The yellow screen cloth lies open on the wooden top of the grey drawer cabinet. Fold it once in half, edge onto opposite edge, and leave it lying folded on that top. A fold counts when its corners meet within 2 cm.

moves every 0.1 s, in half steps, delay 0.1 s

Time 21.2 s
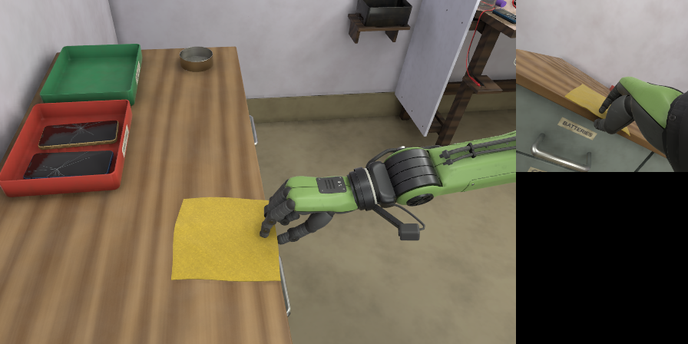C544 R514626345444583495417444498003t515535624i515562626m506543574r490540566e632584358

R507498506500498502500t501511496i502486495m500500498r500500498
R505498503t503523490i505475489m500500497r500500497
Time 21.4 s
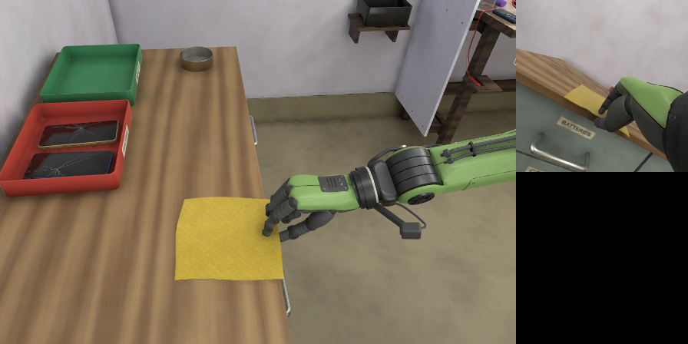C544 R515626346444582495418444497001t515536624i516560625m506543574r490540566e633584359

Rt504530486i506470485m500500497
Rt504529484i506470483m500500497r500500497
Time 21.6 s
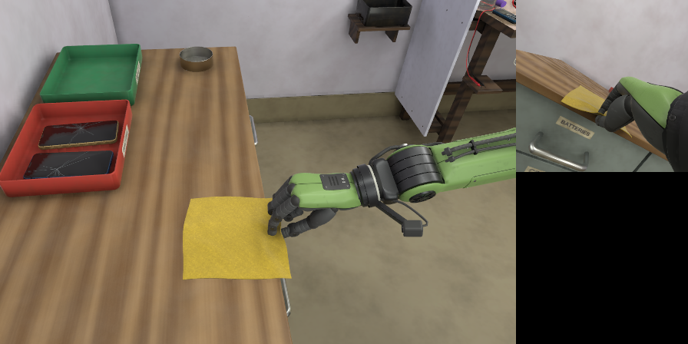C544 R516626346443582495418443497000t516541623i516555624m506543572r490540564e633583360

Rm500500497r500500497
Rt504527486i506472485m500500497r500500497
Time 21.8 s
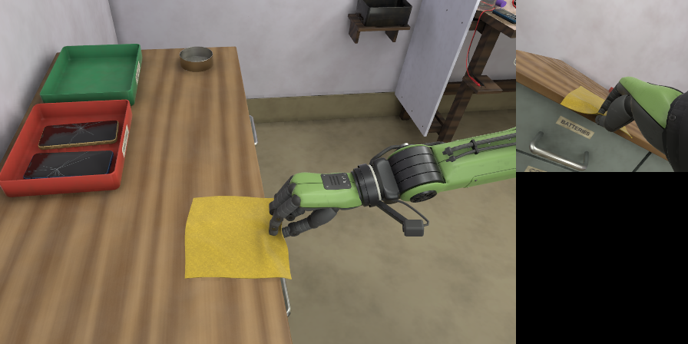C544 R516626346443582495418443497000t516541623i517555624m506543570r490540562e633583360

Rt503525488i505474487m500500497r500500497
Rt502522490i504477489m500500497
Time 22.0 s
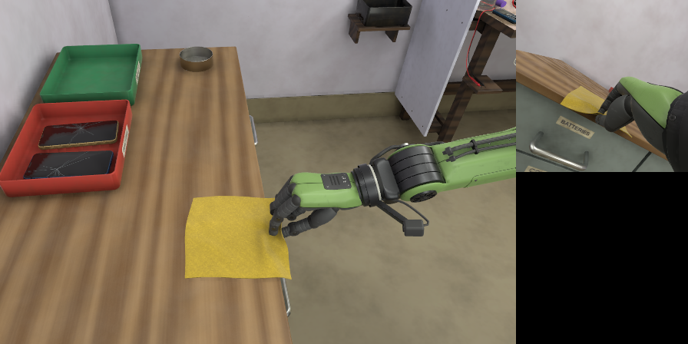C544 R516626346443582495418443497000t516541623i516555624m506544569r490540561e633583360

Rt502520492i504479491m500500497r500501497
Rt502516494i503483493m500500497
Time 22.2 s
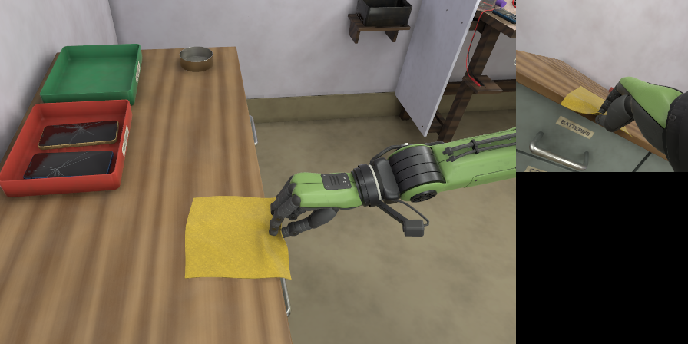C544 R516626346443582495418443497000t516541623i517555624m506544567r490541559e633583360

Rt501513495i502486494m500500497r500501498
Rt501510497i502489496m500501498r500501498
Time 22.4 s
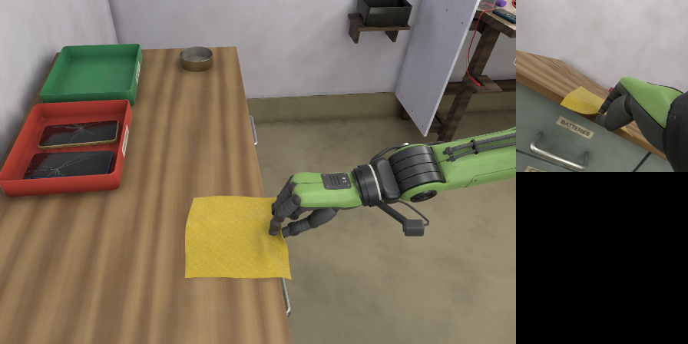C544 R516626346443582495418443497000t516540623i516555625m506544565r490541557e633583360

Rt500507498i501492498m500501498
Rt500505498i501494498r500501499
Rt500505498i501495498
